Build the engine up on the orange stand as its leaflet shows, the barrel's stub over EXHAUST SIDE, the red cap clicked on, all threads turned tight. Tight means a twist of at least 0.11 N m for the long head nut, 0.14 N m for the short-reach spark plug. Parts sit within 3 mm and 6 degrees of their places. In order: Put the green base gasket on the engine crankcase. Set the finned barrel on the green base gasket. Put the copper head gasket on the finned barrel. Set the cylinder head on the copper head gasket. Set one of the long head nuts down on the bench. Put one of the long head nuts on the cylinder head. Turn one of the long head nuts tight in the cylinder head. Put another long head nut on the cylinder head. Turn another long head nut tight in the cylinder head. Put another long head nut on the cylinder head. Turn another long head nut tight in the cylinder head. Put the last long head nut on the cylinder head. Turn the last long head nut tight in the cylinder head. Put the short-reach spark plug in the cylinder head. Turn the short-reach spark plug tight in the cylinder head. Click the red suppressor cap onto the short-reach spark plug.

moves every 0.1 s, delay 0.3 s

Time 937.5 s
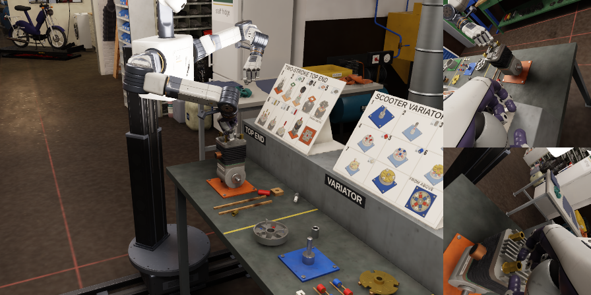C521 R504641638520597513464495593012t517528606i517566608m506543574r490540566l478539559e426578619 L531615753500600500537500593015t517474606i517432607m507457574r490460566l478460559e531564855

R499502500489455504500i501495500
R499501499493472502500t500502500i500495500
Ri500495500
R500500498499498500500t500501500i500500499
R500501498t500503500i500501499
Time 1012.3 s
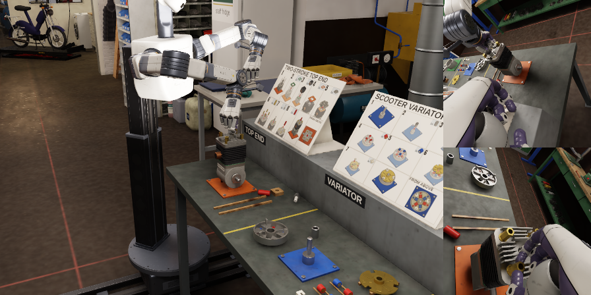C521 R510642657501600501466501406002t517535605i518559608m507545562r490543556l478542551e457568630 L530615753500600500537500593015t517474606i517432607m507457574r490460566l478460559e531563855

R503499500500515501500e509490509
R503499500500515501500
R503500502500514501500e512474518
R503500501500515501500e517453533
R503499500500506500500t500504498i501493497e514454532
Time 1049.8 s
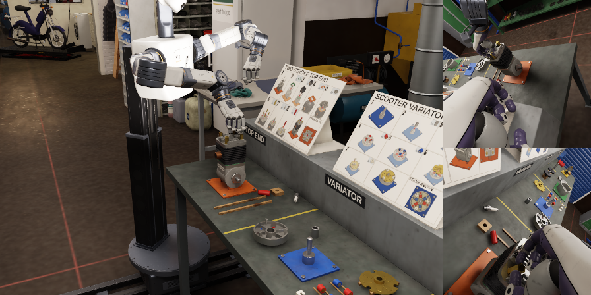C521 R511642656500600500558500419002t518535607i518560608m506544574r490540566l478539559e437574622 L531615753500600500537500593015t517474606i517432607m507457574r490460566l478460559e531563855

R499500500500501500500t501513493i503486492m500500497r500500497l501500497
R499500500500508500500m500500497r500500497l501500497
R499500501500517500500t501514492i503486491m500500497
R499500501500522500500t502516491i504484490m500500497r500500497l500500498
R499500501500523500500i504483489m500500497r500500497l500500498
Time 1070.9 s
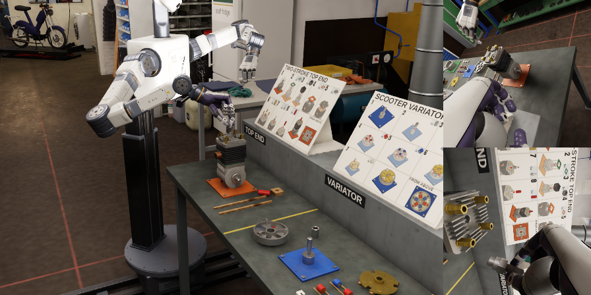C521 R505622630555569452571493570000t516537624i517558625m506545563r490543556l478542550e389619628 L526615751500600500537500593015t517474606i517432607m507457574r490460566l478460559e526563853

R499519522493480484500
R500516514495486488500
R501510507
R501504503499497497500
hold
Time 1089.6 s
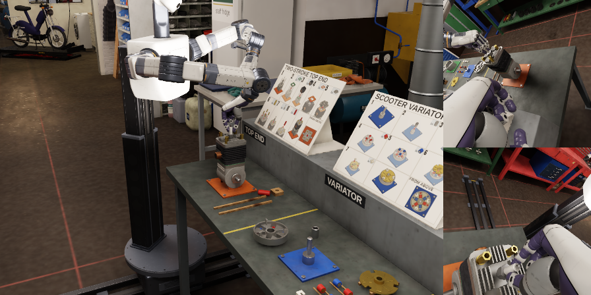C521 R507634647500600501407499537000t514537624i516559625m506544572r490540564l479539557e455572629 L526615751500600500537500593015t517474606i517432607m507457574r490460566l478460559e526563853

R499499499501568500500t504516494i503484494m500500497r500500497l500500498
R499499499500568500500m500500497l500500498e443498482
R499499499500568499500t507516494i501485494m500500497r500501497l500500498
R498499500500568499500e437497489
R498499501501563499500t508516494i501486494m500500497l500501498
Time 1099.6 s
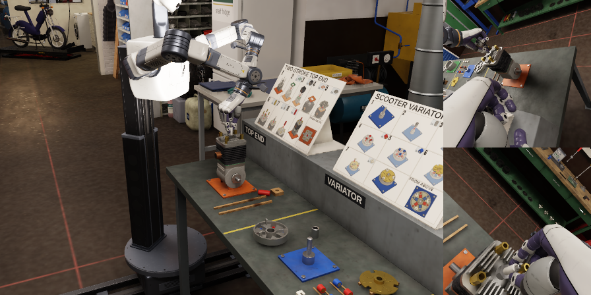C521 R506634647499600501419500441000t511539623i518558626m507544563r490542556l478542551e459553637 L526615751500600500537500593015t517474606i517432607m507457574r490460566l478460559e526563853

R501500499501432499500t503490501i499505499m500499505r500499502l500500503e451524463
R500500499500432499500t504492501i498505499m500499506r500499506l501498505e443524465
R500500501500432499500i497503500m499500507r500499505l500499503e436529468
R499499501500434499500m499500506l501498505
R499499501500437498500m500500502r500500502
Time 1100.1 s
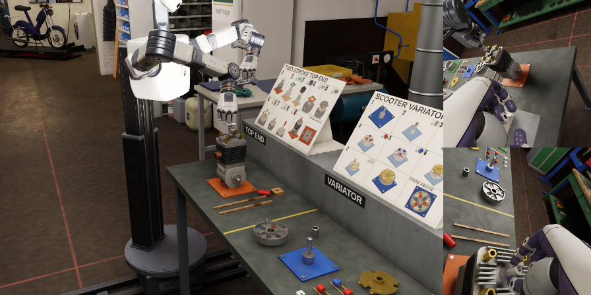C521 R507634647499600501508501400008t512531624i518564626m507544565r490541558l478542553e446552629 L526615751500600500537500593015t517474606i517432607m507457574r490460566l478460559e526563853

R499499500500441498500t501500500m500500502r500500502
R500500500501448499500m500500502r500500502l500500502
R501500500501454499500r500500502e469508498
R501500500501458499500m500500502r500500502
R501499500501459499500
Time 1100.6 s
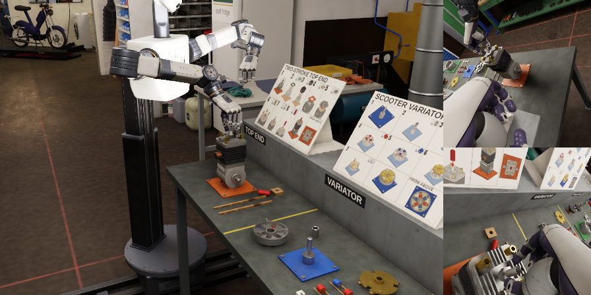C521 R507634647499600499590501457011t515528624i515566626m506543572r490540564l479539559e416564618 L526615751500600500537500593015t517474606i517432607m507457574r490460566l478460559e526563853

R501499500501460499500e493513498
R500500499501460499500e499520497
R500500499500460499500e505526496
R500500499500456500500e516526497
R500500500500451500500e525528498 Le500502501
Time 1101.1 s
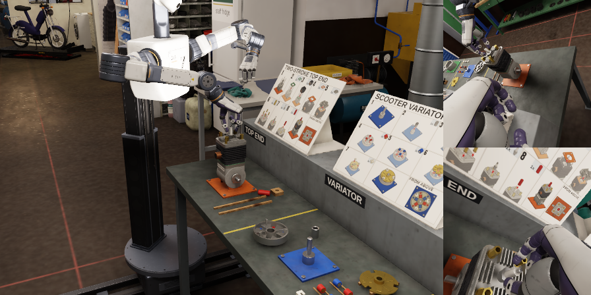C521 R507634647499600500597501525011t515528624i515566626m506543574r490540566l479539560e407568618 L526615751500600500537500593015t517474606i517432607m507457574r490460566l478460559e526563853

R501501501501445500500
R501500501501440500500
R501500501500435500500
R500500501500433500500
R500500501499432500500t500505500i500494500e561496516 Le500499500
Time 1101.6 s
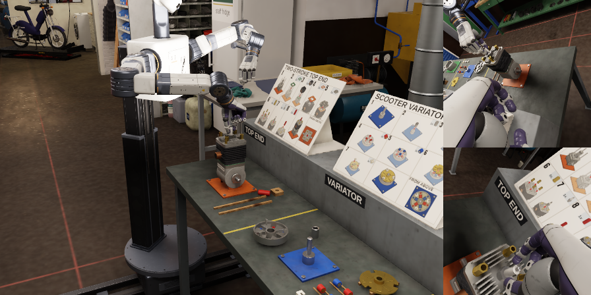C521 R507634647500600500550500587011t515528624i515566626m506543574r490540566l479539560e415580616 L526615751500600500537500593015t517474606i517432607m507457574r490460566l478460559e526563853

R500500500499432501500
R501499500498432501500i500493500e550486521
R501500500498433501500t500504500i501493500e546473523
R501499499498443500500t500504500i501493500e533464520
R500499498498467501500t500504500i501497499
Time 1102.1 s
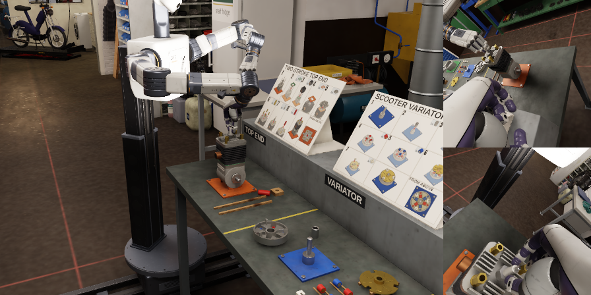C521 R507634647501600501445500583005t515532624i516561626m506543574r490540566l479539560e442581622 L526615751500600500537500593015t517474606i517432607m507457574r490460566l478460559e526563853

Rt500504500i500498499
Rt500501500i500496499
R500500497499500500500t501506498i502488497m500500499l500500499
R500500498499502500500t502512496i503481494m500500497r500500497l500500497
R500500498499522500500t502516494i504476491l501500497e491499495
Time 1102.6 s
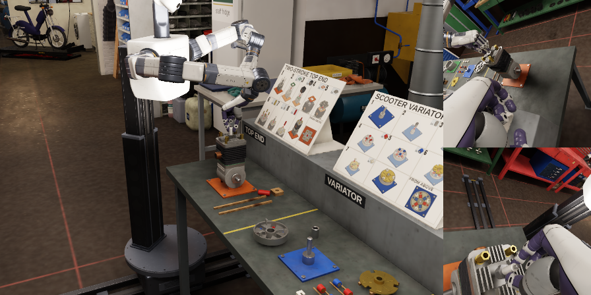C521 R507634648500600501406500535000t515536625i516559626m506543574r490540566l479539560e455572629 L526615751500600500537500593015t517474606i517432607m507457574r490460566l478460559e526563853

R500500497499546500500i504478491m500500497r500500497
R500500497499563500500t503516494m500500497r500500497l501501498e465502482
R499500497500568500500m500500497l501501498
R499500497500569499500t506516494i502480492m500500497r500500497l500500498e446500479
R499500497500569499500t508516494i503481492m500500497r500500497l500500498
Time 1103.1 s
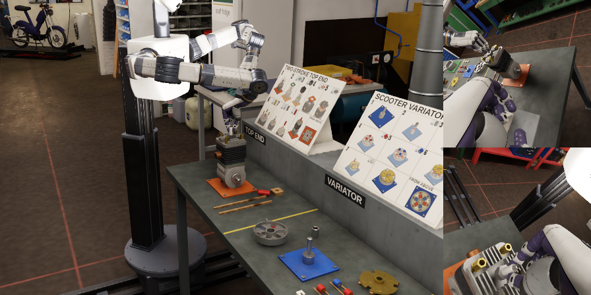C521 R507634648500600500425500566000t513538624i518556627m506543571r490540563l479539557e452572627 L526615751500600500537500593015t517474606i517432607m507457574r490460566l478460559e526563853

R498500498499568500500e439495486
R497499498500568500500t506513495m500500497r500501497l500501498
R497498498500562499500i491487494m500500497l500501498
R497498499501555499500e457492498
R498498500500549498500
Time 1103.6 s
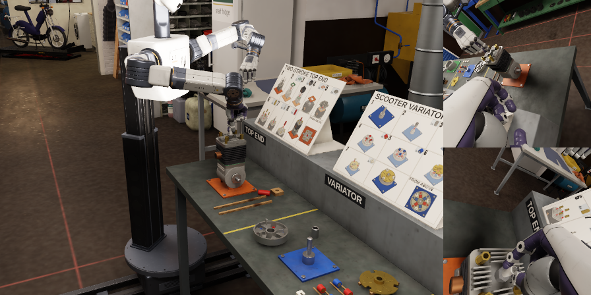C521 R508634647499600499528501596000t510544621i528550625m506543566r490540559l479540553e428573618 L527615751499600500537500593015t517474606i517432607m507457574r490460566l478460559e526563853

R500498499500544498500i502481492m500501499r500501499l500501499e475486502
R499499499500541499500
R498499500500540500500e491498501
R497499501499540500500r499502499e496511499
R497499502499542499500e501517498
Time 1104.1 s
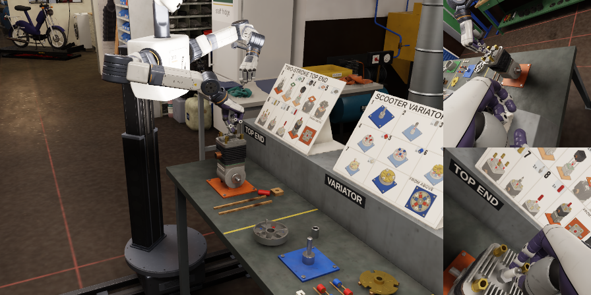C521 R508634647499600500591500542000t505541621i518553626m506544563r490541557l478542551e409569617 L526615751500600500537500593015t517474606i517432607m507457574r490460566l478460559e526563853

R498498502499544499500e510513498
R498498503500547499500
R498498503500552500500
R499498504499558500500
R499498504499562500500e563487510
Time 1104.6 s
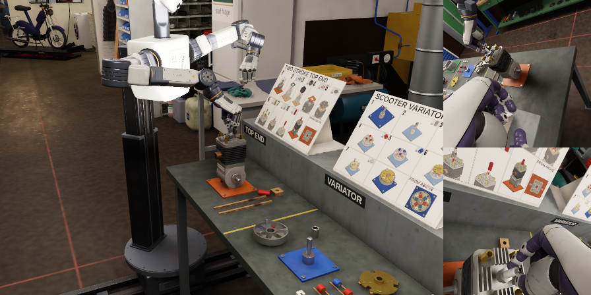C521 R507634646499600500597501475000t505543621i520553626m506544563r490543556l478542551e408572617 L526615751500600500537500593015t517474606i517432607m507457574r490460566l478460559e526563853

R500498504499566500500e569489515
R500498504499568500500e567491519
R501499505499567501500e563483525
R502499505499567501500e557473530
R503498505499562501500e545471529
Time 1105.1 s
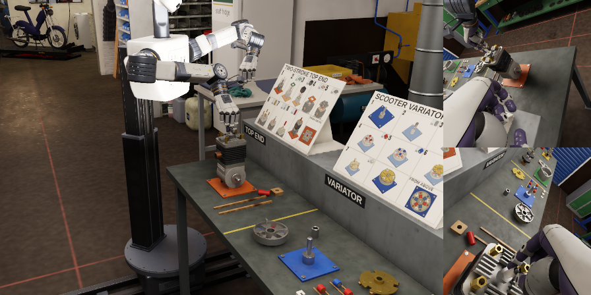C521 R507634646500600501532501405000t505543621i520553626m506544563r490543556l478542551e430569619 L526615751500600500537500593015t517474606i517432607m507457574r490460566l478460559e526563853

R503497504499546500500e529480521
R504498503500530500500e517487514
R504498503500520500500e511490510
R504498503500518500500e509494508
R504498503500518500500e508498506
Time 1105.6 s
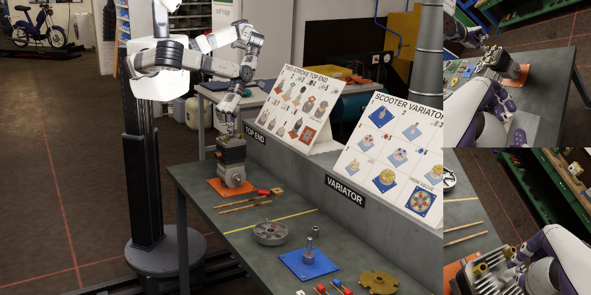C521 R506634646500600500442500419000t505544621i520554626m506544563r490543556l478542551e453560630 L526615751500600500537500593015t517474606i517432607m507457574r490460566l478460559e526563853

R504498502500518499500e507496506
R504499504500517500500m500501500e512474519
R505498502500498499500t510507499i499484493m500500501r500500501l500499501e509459525
R505498502500468499500t509498501i498495496m500499505r500497503e497464515
R504498502501443499500t507488503i497507499m500501507r501497506l501497505e479489491
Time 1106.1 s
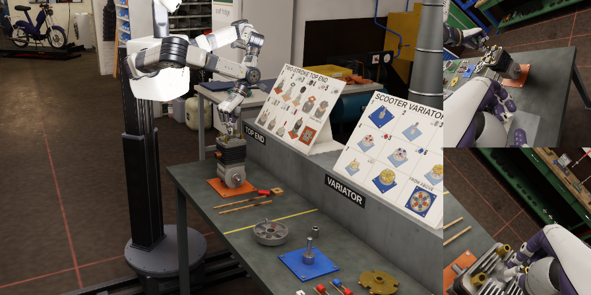C521 R506634646499600500420500440000t505544621i520554626m506544563r490543556l478542551e457558634 L526615751500600500537500593015t517474606i517432607m507457574r490460566l478460559e526563853

R503498501501433499500t506486503i498510499m500499509r500498509l501498505e465509473
R503498499500433499500t508486503i498508499e456520465
R501499499500432499500t505493501i498506499m500499504r500501504e447526464
R499500500500432499500i499502500m500500502r500500502l500500502
R499500501500432499500t501500500i500499500e432530470
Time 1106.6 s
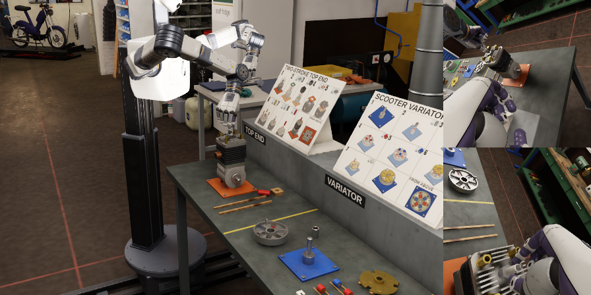C521 R507634647499600501475501403007t511532624i516563625m506544571r490540563l478539556e452549635 L526615751500600500537500593015t517474606i517432607m507457574r490460566l478460559e526563853

R499499501500435498500
R499499500500439498500l501500502
R500499500500444498500e448516492
R500499500500451499500
R500500500500455499500
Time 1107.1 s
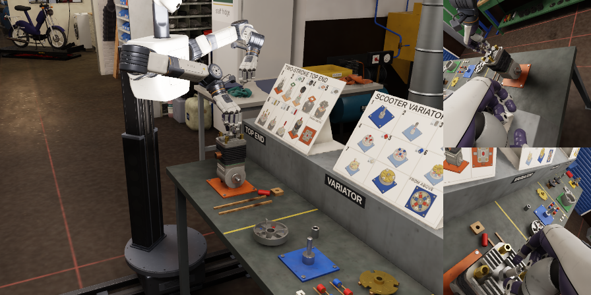C521 R507634647499600500575501434012t515528624i515566625m506544574r490540566l478539558e424562620 L526615751500600500537500593015t517474606i517432607m507457574r490460566l478460559e526563853

R500500501501458499500
R501500500501460499500
R501499500501460499500e498514498
R501500500500461499500e504521497
R500500500500458500500e511525497
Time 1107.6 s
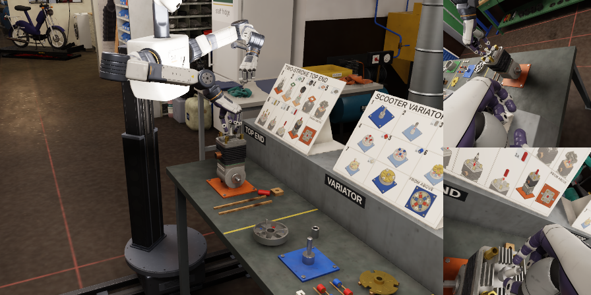C521 R507634647499600499600501506012t515528624i515565625m506544574r490540566l479539560e407567618 L526615751500600500537500593015t517474606i517432607m507457574r490460566l478460559e526563853

R500500499500454500500e519528497
R500500500501449500500e529528498
R500500500501443500500
R501501500500437500500
R501500501500433500500e560504509
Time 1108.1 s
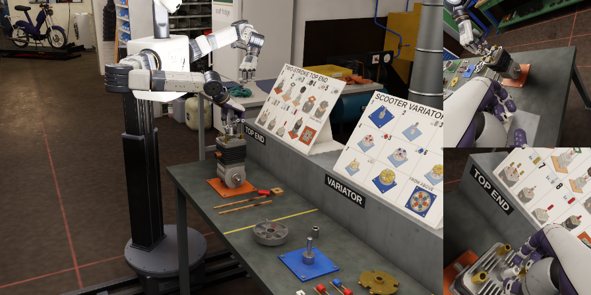C521 R507633647500600499572501569012t515528624i515565625m506544574r490540566l479539560e410577617 L526615751500600500537500593015t517474606i517432607m507457574r490460566l478460559e526563853

R501500501500432500500t499505500i500497500e562497514 Le500500499
R501499501500432500500i500496500e560491518
R501499500499432500500t500505500
R501499500498432500500t500505500i500496500e549481522
R500499500498435500500t500504500i500496500e540467522
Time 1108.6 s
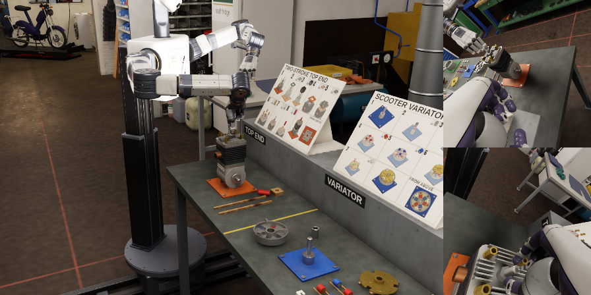C521 R507634647501600501475499597009t515530624i515564625m506544574r490540566l479539560e434582619 L526615751500600500537500593015t517474606i517432607m507457574r490460566l478460559e526563853

R500498499498455501500t500504500i500496500e526467517
R499499498498479501500t500505500i500496500
Rt500505500i500501500
Rt500503499i500496499
R500500498t502508497i502491497m500500498r500501498l500500498
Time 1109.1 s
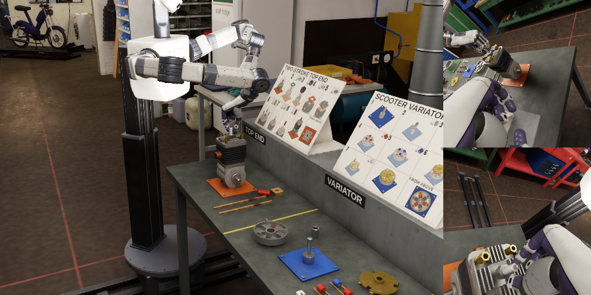C521 R507634647500600501407500536001t515536625i516560626m506544574r490540566l479539560e454573628 L526615751500600500537500593015t517474606i517432607m507457574r490460566l478460559e526563853

R500500499500511500500t503514494i503484494m500500497r500500497
R500500500499534500500t503517493i503482493m500500497l501500497e484503491
R500500499500556500500m500500497r500500497
R499499498500566500500t504516494m500500497r500500497l501501497e459503480
R499499498500568499500m500500497r500500497e452499480
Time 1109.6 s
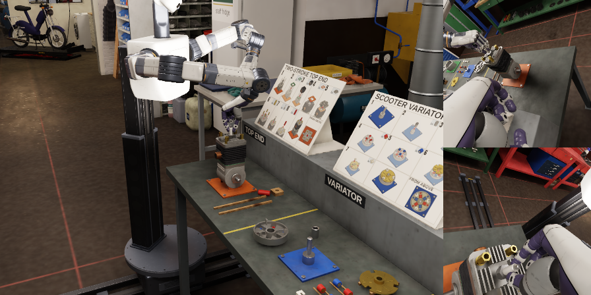C521 R507634647500600500410500543000t514538624i516558625m506544572r490540564l479539558e454572629 L526615751500600500537500593015t517474606i517432607m507457574r490460566l478460559e526563853

R499499499500568500500m500500497r500500497l500500498
R499499500500568500500m500500497r500500497l500500498e438500483
R499499500501568499500
R499499500500565499500t507517494m500500497r500501497l500501498e442495492
R499499501501558499500
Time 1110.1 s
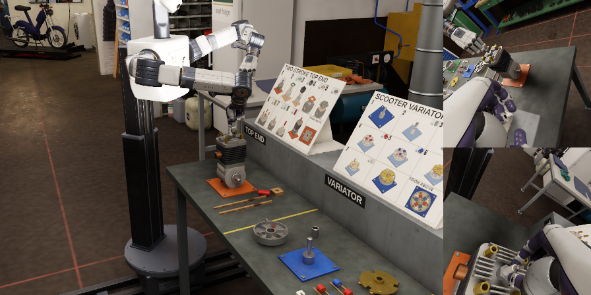C521 R507634647499600499494501600000t512538624i516557625m507544568r490540560l479540554e436573621 L526615751500600500537500593015t517474606i517432607m507457574r490460566l478460559e526563853

R499499502501552499500e462488500
R499499502501547499500t508517494i503485495m500501498r499501499l500501499
R499498503500543499500
R499499503500540499500
R499499504500539499500t509518494m500500499r500502499e493504500
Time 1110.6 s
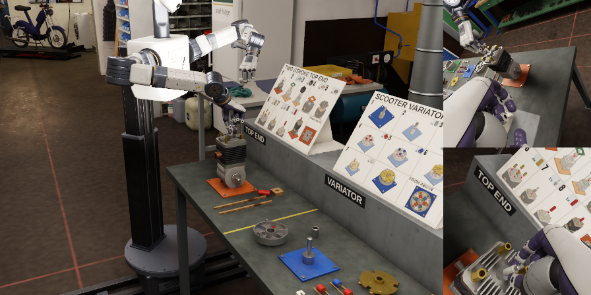C521 R507634646499600500580501560000t512537624i516557625m507544565r490541557l479541552e412571617 L526615751500600500537500593015t517474606i517432607m507457574r490460566l478460559e526563853

R499499504500541500500e498513498
R500499504500543500500e508513498
R501499504500545499500e517502499
R501499505499549499500e531493501
R502499505499554499500t510518493e544487503
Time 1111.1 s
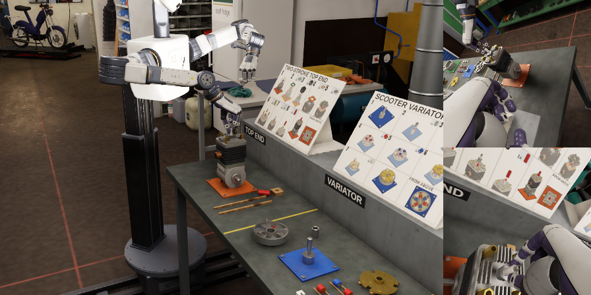C521 R507634646499600500600501497000t512538624i518557626m507545563r490543556l478542551e406570617 L526615751500600500537500593015t517474606i517432607m507457574r490460566l478460559e526563853

R503499504500560500500e559487508
R503499504500564500500e565487512
R504499504499567500500t512518493e569491517
R504499503499568500500e565495521
R505499503499567500500e557489524
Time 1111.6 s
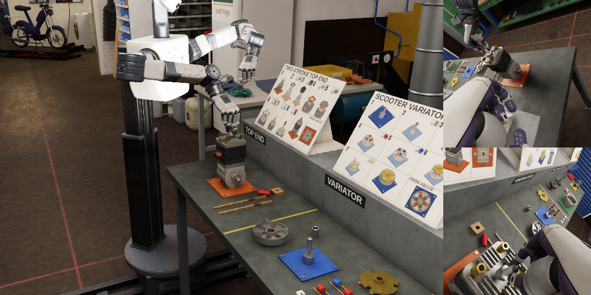C521 R506634646499600501561501421000t512538624i518557626m507545563r490543556l478542551e421568618 L526615751500600500537500593015t517474606i517432607m507457574r490460566l478460559e526563853

R505499502499567500500e550480528
R505499501499555500500e536480524
R505499500499538500500e523487517
R505499499500524500500e513490511
R504499498500519500500e509492508
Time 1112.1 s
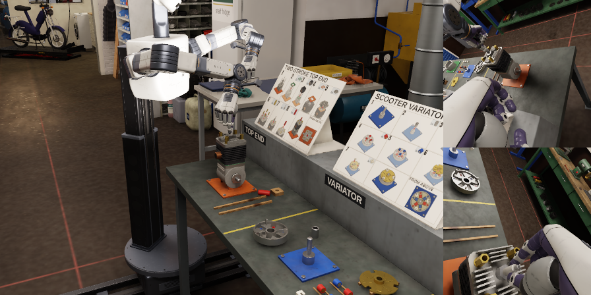C521 R506634647500600500457500410000t513538624i517557626m507545563r490543556l478542551e449563628 L526615751500600500537500593015t517474606i517432607m507457574r490460566l478460559e526563853

R504499498500518499500e507496506
R504499498500518499500e506498505
R504500499500518500500e509484513
R504499498500509499500t506511497i501489496e511463524
R504499497499483499500t501503499i500497499e502461520
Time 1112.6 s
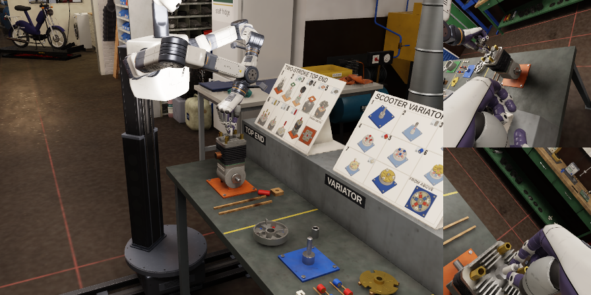C521 R506634647499600500426500433000t514538624i517558626m507545563r490543556l478542551e456558633 L526615751500600500537500593015t517474606i517432607m507457574r490460566l478460559e526563853

R503499497500457499500t499498500i500501500e487480501
R503499498500442499500t500496500i500503500e474500482
R502500498501439499500t500493500i500505499m500500501r500499501l500500501e464513471
R501500499500438499500t500492500i499505499m500498504r500497503e458519468
R500500500500439499500t501494500i499504499m500499506r500498506l501498505e451525467
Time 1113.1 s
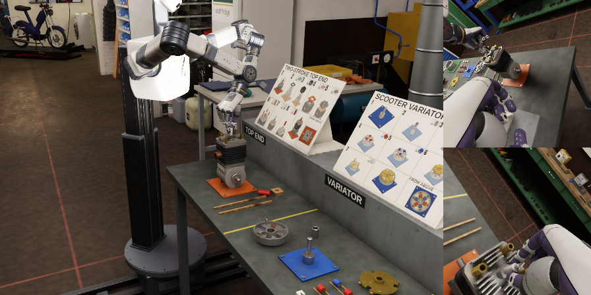C521 R507634647499600500443500418001t514537624i517561627m507545563r490543556l478542551e457547639 L526615752500600500537500593015t517474606i517432607m507457574r490460566l478460559e526563853

R500499501500438499500i499501500m500500506r500499506l500499503e443527468
R499500501500438499500m500500506r500500504l501497504e437528472
R499500500500438499500i499499500m500500505r500500502l501498503
R499501499500440499500m500499504r500500502
R500500499500445499500m499500502r500500502l500500502
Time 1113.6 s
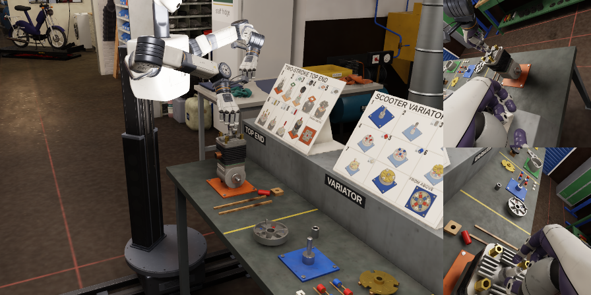C521 R507634647499600500541501409012t515529624i516566625m507544569r490541562l478540555e437556624 L526615751500600500537500593015t517474606i517432607m507457574r490460566l478460559e526563853

R500500500500449499500r500500502
R500500501501453499500r500500502e473508499
R500500501501457500500m500500501l500501501
R501499500501461499500
R501499499501462499500e497515498
